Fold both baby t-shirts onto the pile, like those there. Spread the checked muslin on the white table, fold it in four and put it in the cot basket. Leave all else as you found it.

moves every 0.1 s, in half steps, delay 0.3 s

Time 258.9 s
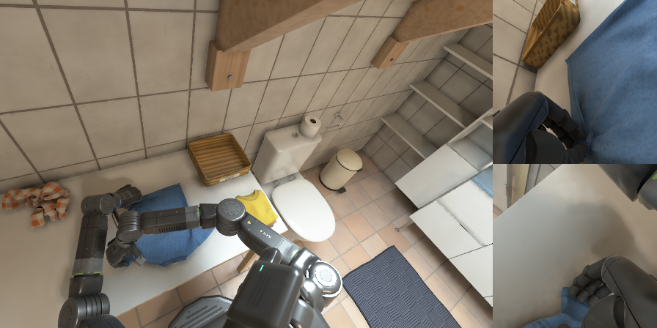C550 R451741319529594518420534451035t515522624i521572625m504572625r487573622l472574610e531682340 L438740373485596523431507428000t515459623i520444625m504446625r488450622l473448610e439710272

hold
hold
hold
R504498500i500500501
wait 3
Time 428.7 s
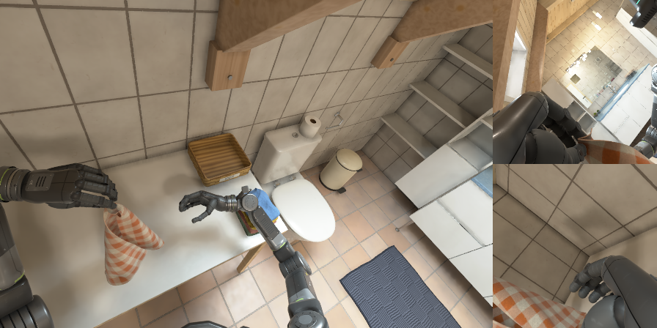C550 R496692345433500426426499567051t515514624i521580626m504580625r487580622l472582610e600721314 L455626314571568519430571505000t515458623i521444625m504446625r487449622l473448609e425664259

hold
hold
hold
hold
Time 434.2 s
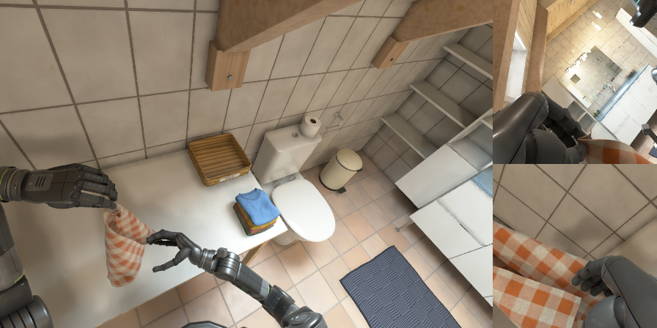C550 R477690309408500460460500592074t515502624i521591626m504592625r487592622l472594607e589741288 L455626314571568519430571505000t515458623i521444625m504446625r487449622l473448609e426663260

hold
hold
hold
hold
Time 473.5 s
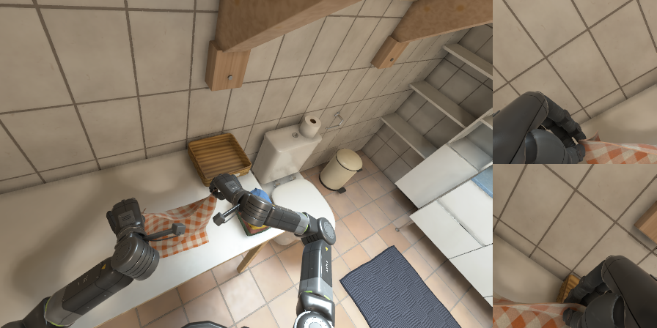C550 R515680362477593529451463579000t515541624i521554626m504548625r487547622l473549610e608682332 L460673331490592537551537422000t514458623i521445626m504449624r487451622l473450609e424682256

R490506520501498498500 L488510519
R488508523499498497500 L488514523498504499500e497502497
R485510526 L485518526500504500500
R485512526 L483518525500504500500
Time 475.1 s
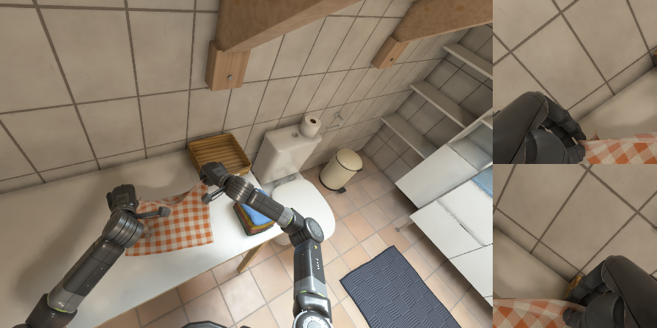C550 R506694382479595525447468579000t515541624i521554626m504548625r487547622l473549610e600687334 L450691350494594532540532414000t514458623i521445626m504449624r487451622l473450609e425689253

R499498497
hold
hold
hold
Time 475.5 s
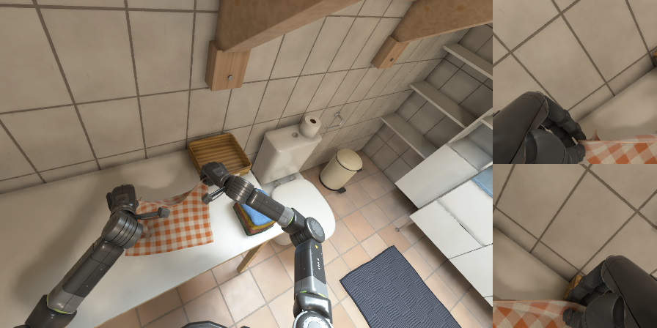C550 R506694382479595525448467579000t515541624i521554626m504548625r487547622l473549610e600687334 L450691350494594533539533414000t514458623i521445626m504449624r487451622l473450609e424689253

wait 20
R500496496 L500498496 B501500500
R501496492 L501498492 B502500500
R502498490 L503498488 B504499500
R505498487 L504498486 B506499500
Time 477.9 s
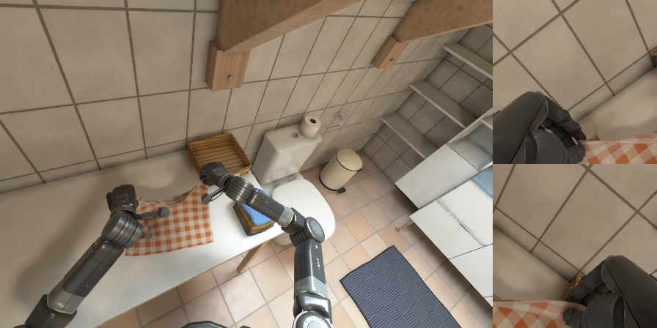C550 R506694382479594525448467579000t515541624i521554626m504548625r487547622l473549610e600687334 L450691350494594533539533414000t514458623i521445626m504449624r487451622l473450609e424689253

R507498483 L506498485 B508499500
R508498482 L508498482 B509499500
R507498479 L506498476e490496492 B511498500
R509498473 L507498473 B512498500
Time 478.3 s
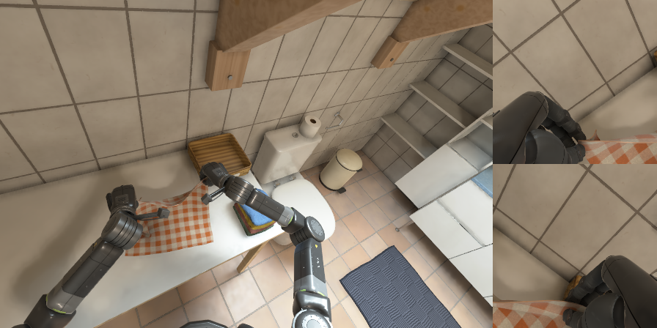C550 R506694382479594525448467579000t515541624i521554626m504548625r487547622l473549610e600687335 L450691350494594533539533414000t514458623i521445626m504449624r487451622l473450609e423690254

R510498472 L509498473 B513498500
R510498472 L512498472 B514498500
R511496470 L511496468 B515498500
R511496468 L511498468 B516497500
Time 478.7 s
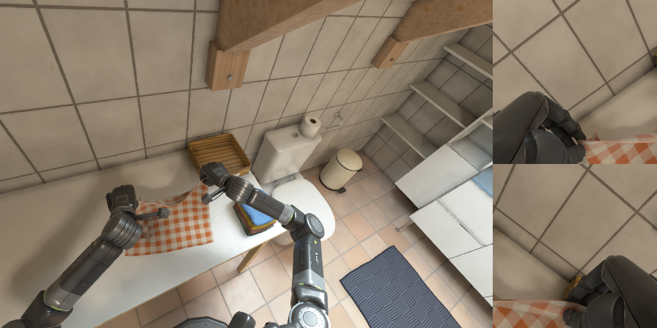C550 R506694382479594525448467579000t515541624i521554626m504548625r487547622l473549610e601687338 L450691350494594533539533414000t514458623i521445626m504449624r487451622l473450609e420690256

R512498466 L512498466 B517497500
R512498466 L512498466 B517497501
R512498466 L512498466 B517498500
R513496464 L513498464 B517498500
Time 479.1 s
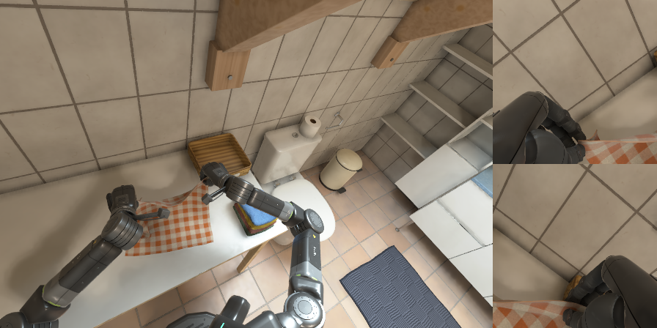C550 R506694382479594525448467579000t515541624i521554626m504548625r487547622l473549610e602688343 L450691350494594533539533414000t514458623i521445626m504449624r487451622l473450609e417691260

R512498466 L512498466 B516498500
R512498466 L512498466 B516497501
R512498466 L513496469 B516497500
R511498470 L512498470 B515498500
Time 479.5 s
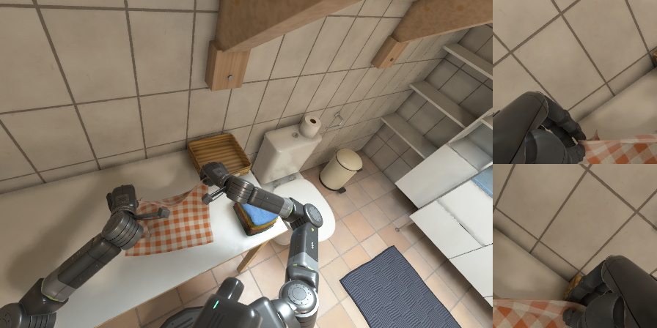C550 R506694382479594525448467579000t515541624i521554626m504548625r487547622l473549610e602688349 L450691350494594533539533414000t514458623i521445626m504449624r487451622l473450609e413692264

R510498472e512492496 L510498472 B514498500
R510496472 L508498471 B513498500
R508496475 L508498475 B512498500
R507500477 L507500479 B511499500
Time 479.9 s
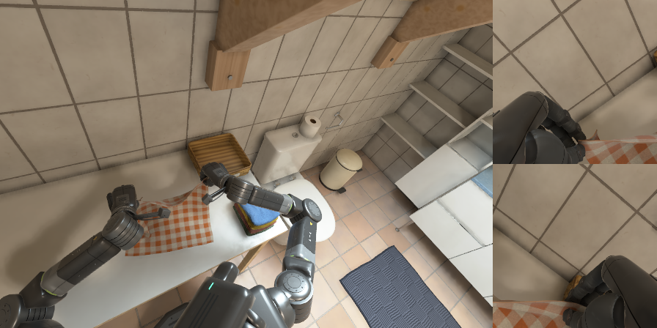C550 R506694382479594525448467579000t515541624i521554626m504548625r487547622l473549610e602688354 L451691350494594533539533414000t514458623i521445626m504449624r487451622l473450609e410693269

R506498481 L506498481 B509499500
R504496484 L504496484 B507499500
R504496484 L506496485 B506499500
R505496489 L505496489 B505499500
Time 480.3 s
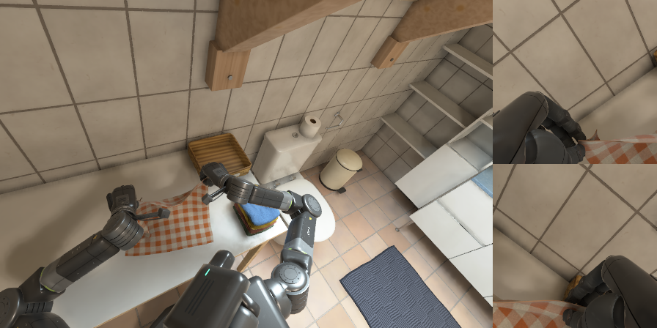C550 R506694382479594525448467579000t515541624i521554626m504548625r487547622l473549610e602687359 L450691350494594533540533414000t514458623i521445626m504449624r487451622l473450609e407694273

R502498494
hold
L500498496
hold
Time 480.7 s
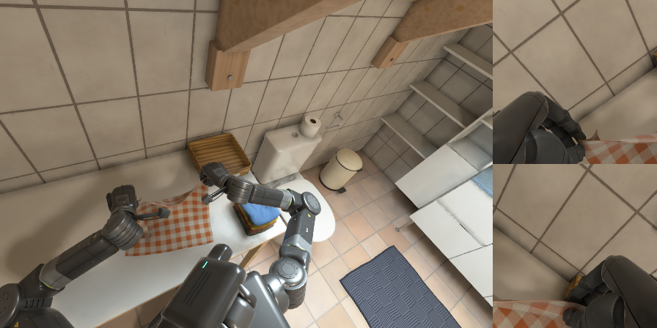C550 R506694382479594525448467579000t515541624i521554626m504548625r487547622l473549610e602687361 L450691350494594533540533414000t514458623i521445626m504449624r487451622l473450609e406694274

hold
hold
hold
hold
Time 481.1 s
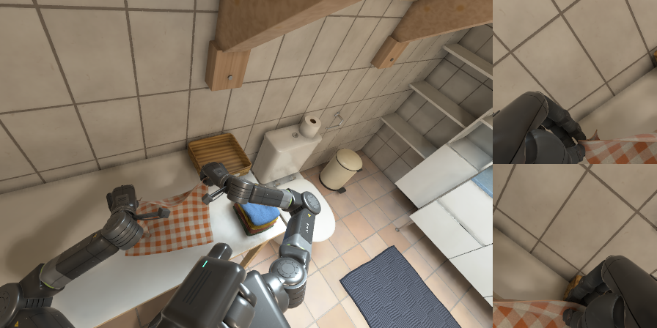C550 R506694382479594525447467579000t515541624i521554626m504548625r487547622l473549610e602687361 L450691350494594533540533414000t514458623i521445626m504449624r487451622l473450609e406694274

hold
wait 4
R494502504 L494504504500502500500
R487506510 L486510512499504502500
R480510516 L480514517499504502500
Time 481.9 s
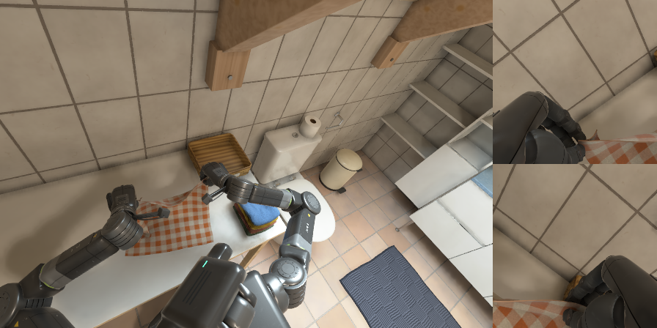C550 R506694382479594525447467579000t515541624i521554626m504548625r487547622l473549610e602687361 L450691350494594533540533414000t514458623i521445626m504449624r487451622l473450609e406694274

R478512517501500498500 L476516520499504502500
R479514519 L476520520499506502500
R476516520501498498500 L475522522497506503500
R475518524 L475524524497506503500
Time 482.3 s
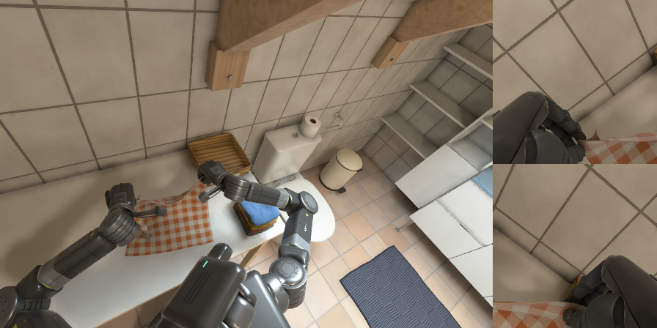C550 R503696385479595525447468579000t515541624i521554626m504548625r487547622l473549610e600688361 L447693353494594533537532413000t514458623i521445626m504449624r487451622l473450609e406694273

R474520526 L473526528498506504500
R473524528499500497500 L471530529498506504500
R471526529 L470530531498508504500
R471528529501498498500 L470532531499508502500
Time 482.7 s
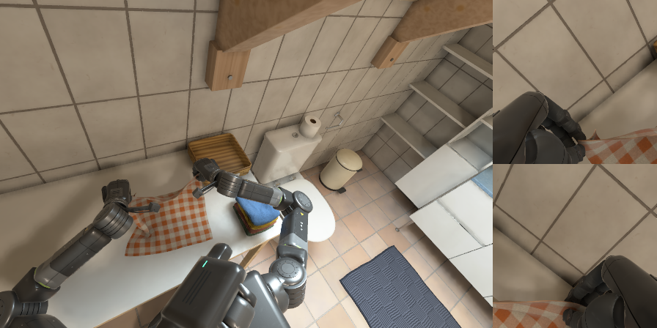C550 R498699390480595525446468578000t515541624i521554626m504548625r487547622l473549610e595690362 L442699358493595530533531411000t514458623i521445626m504449624r487451622l473450609e405696270

R470532531 L468536530499508502500t502496499
R469536533501500498500 L468540530497508503500
R467540532499500497500 L467540532497508503500t502494498i500505498
R468542534 L468542534497508503500t502496499i500504499e501500503
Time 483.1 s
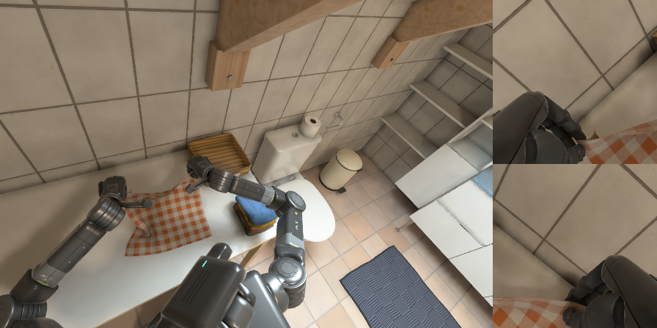C550 R492706396482595524445470578000t515541624i521554626m504548625r487547622l473549610e590693363 L436706365493595529527530409000t514458623i521445626m504449624r487451622l473450609e405698268

R470544535498498499500 L468544534497508503500t502495499
R471544533e471510501 L468542534498508504500t502494498i499505498
R472544531501498498500e470508500 L469542533498508504500t502492498i499506498
R472542531501500498500e468508499 L472542530497508503500t502491497i499507497m500502499
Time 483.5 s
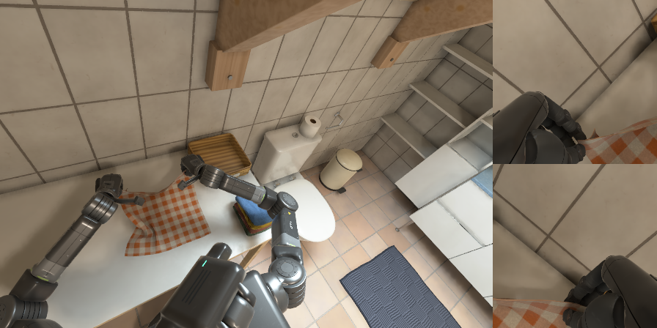C550 R485715404483596523444471578000t515541624i521554626m504548625r487547622l473549610e584696363 L429715372493596527521528406000t514458623i521444626m504449624r487451622l473450609e405699268

R472540530499500497500e468510499 L473540528497508503500t502490496
R475538529 L475536529499508502500t502489496i500509497
R478534527499498497500 L475534529499508502500t502491497i500508498
R478532526 L478532526497508503500t502490496i499509497
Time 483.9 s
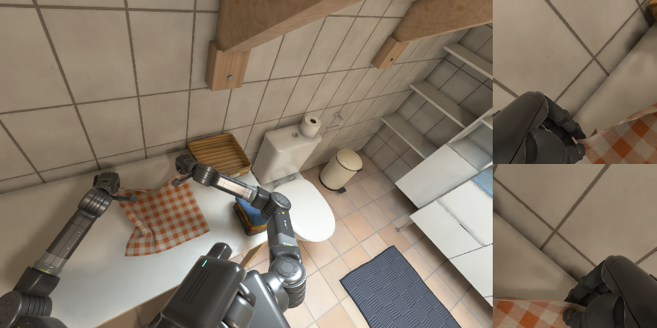C550 R479724411485596522443473578000t515541624i521554626m504548625r487547622l473549610e578698363 L422725379492597524515525404000t514457624i521444626m504449624r487451622l473450609e406699270

R481530525 L479532524497508503500r500501500
R484530522499500497500 L484528522497508501500t502489496
R487526521 L485526520499508502500t502493498i500506498
R488520519 L489522517498506504500t502496499i500505498m501500500
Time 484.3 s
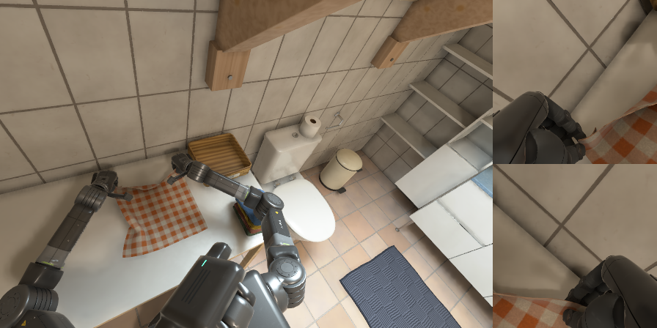C550 R474732417486597521442475577000t515541624i521554626m504548625r487547622l473549610e571700363 L417732385492597523508523403000t514457623i521444626m504449624r487451622l473450609e408699273

R489518515500498500500 L489520515498506504500
R493516512 L493514512499506502500
R492514510 L494514510499506502500m500501500
R492512508499500497500 L494512508499504502500
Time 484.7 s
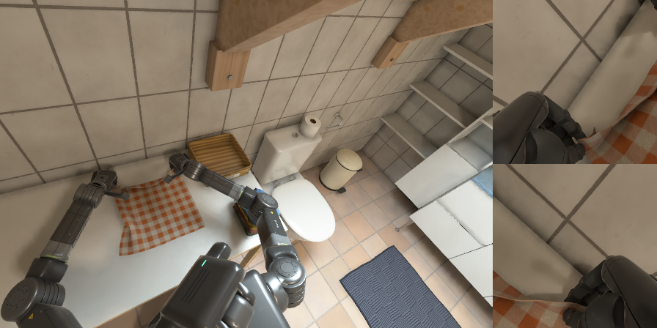C550 R471738421488597520441476578000t515541624i521554626m504548625r487547622l473549610e566701363 L414738390492597521503522402000t514457624i521444626m504449624r487452622l473450609e411699277

R495510507 L497510507499504502500
L499506502
hold
hold
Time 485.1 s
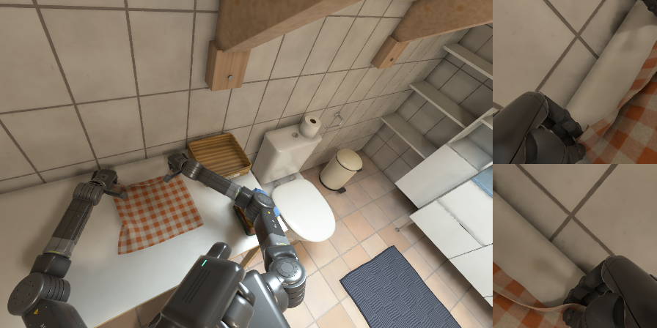C550 R469741424489597519440478577000t515541624i521554626m504548625r487547622l473549610e562701362 L412741392491597521499521402000t514457624i521444626m504448625r487452622l473450609e413699280

hold
hold
hold
hold
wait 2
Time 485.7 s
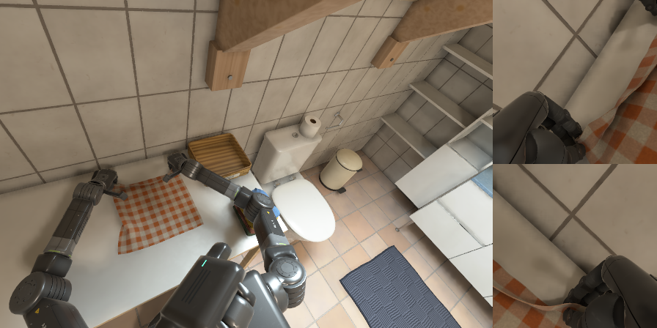C550 R469742424489597519441478577000t515541624i521554626m504548625r487547622l473549610e561701362 L412742392491597521498521402000t514457624i521444626m504448625r487452622l473450609e413699281

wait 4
R500498500498500499500 L498498499498500499500
R500498500496500498500 L494496498496500498500
R499496502496500498500 L493496497495498496500
R499496502494502498500 L493496497495498496500
R499496502494502498500 L492494499494498498500
R497494501493502497500 L492492499494498498500
R497494501493502495500 L491494496495498496500
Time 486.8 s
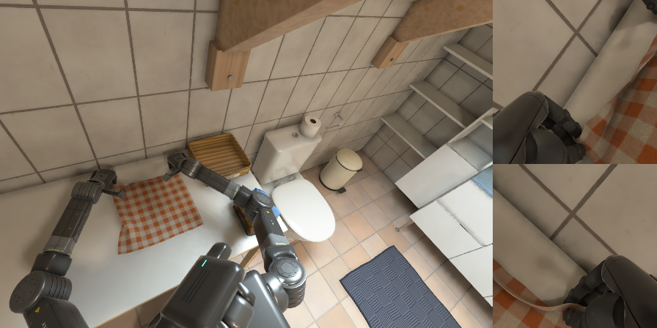C550 R469742424490598517440480578000t515541624i521554626m504548625r487547622l473549610e560701362 L411742392493598518499518402000t514457624i521444626m504448625r487452622l473450609e414698281

R497494501493502495500 L491496496495498496500
R499494502494502498500 L491496496494498498500
R499494502494502498500 L493494497494498498500
R500494500494502498500 L493494497
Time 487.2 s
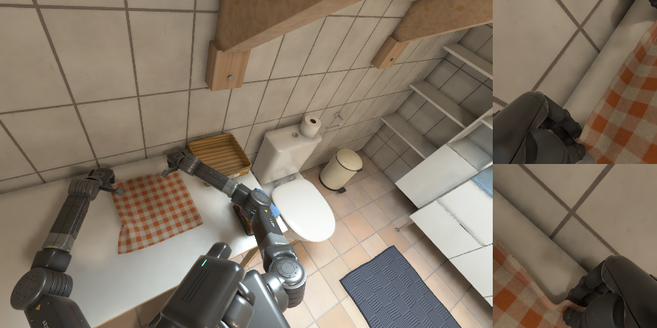C550 R469741425492599512441486580000t515541624i521554626m504548625r487547622l473549610e557699363 L410741392495599515501515401000t514457624i521444626m504448625r487452622l473450609e414697283

R498496499 L494494498496500498500
R500496500498500499500
hold
hold
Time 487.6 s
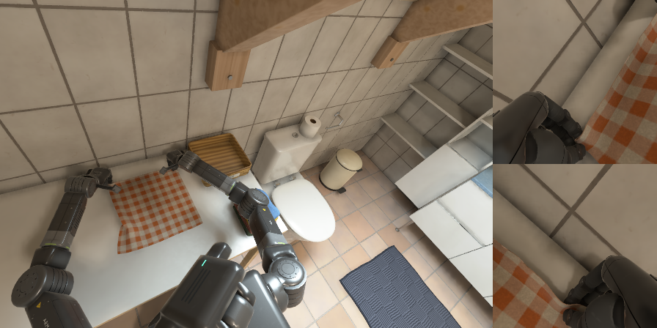C550 R468741425495600508442490581000t515541624i521554626m504548625r487547622l473549610e555697363 L408741391497599511502511401000t514457624i521444626m504448625r487452622l473450609e414695284

hold
hold
hold
hold
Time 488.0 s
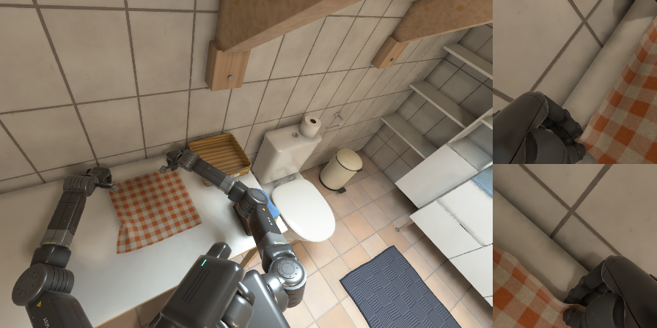C550 R468741425495600507442491581000t515541624i521554626m504548625r487547622l473549610e554697363 L407741391497599510502510401000t514457624i521444626m504448625r487452622l473450609e415694285

L502492496
L502484496
L502476496
L503474497
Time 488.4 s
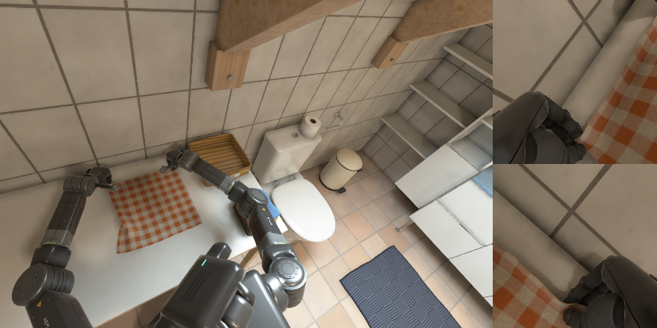C550 R468741425495600507442491581000t515541624i521554626m504548625r487547622l473549610e554697363 L407741391497599510502510401000t514457624i521444626m504448625r487452622l473450609e415695285

L504472495
L504472495
L502472494
L503474497
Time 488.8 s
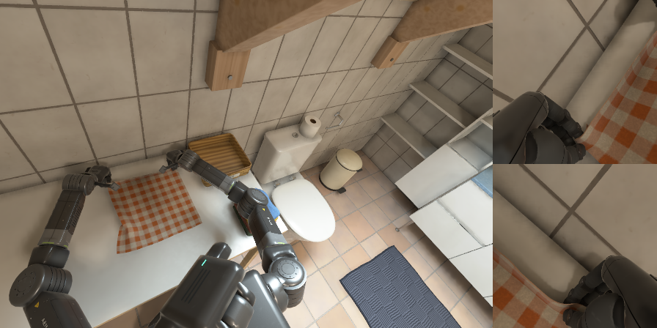C550 R468741425495600507442491581000t515541624i521554626m504548625r487547622l473549610e554697363 L407737391497599510502510401000t514457624i521444626m504448625r487452622l473450609e414693284

L503476497
L503482497
L502486496
hold
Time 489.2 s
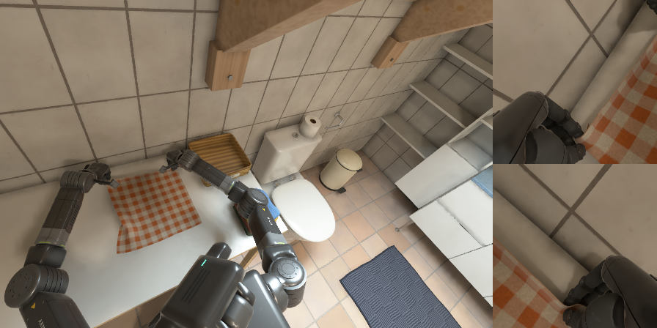C550 R468741425495600507442491581000t515541624i521554626m504548625r487547622l473549610e554697363 L408732391497599510502510401000t514457624i521444626m504448625r487452622l473450609e412692284

hold
hold
hold
hold
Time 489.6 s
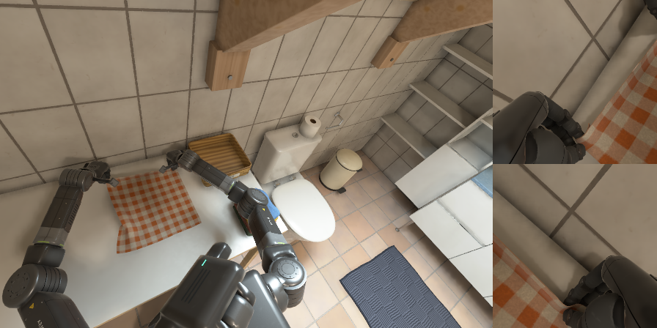C550 R468741425495600507442491581000t515541624i521554626m504548625r487547622l473549610e554697363 L408730390497599510502510401000t514457624i521444626m504448625r487452622l473450609e412691284

L505490498
L508482497
L510476498
L510472498e497484503
L512470498
L512470498
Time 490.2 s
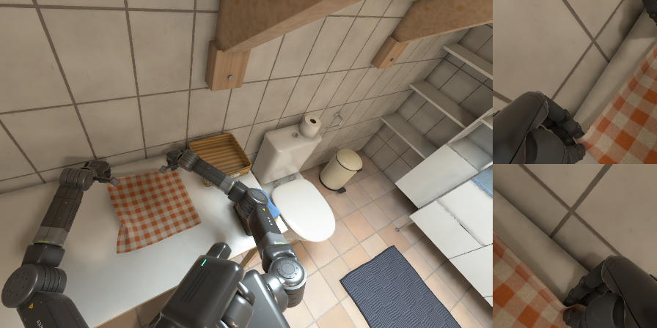C550 R468741425495600507442491581000t515541624i521554626m504548625r487547622l473549610e554697363 L409728390497599510502510401000t514457624i521444626m504448625r487452622l473450609e412690284

L512470498
L512470498
L510474498
L508478497
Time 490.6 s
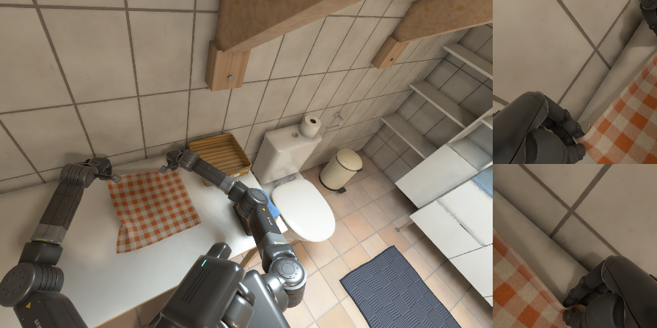C550 R468741425495600507442491581000t515541624i521554626m504548625r487547622l473549610e554697363 L411722390497599510502510401000t514457624i521444626m504448625r487452622l473450609e411688284

L505484498
hold
hold
hold
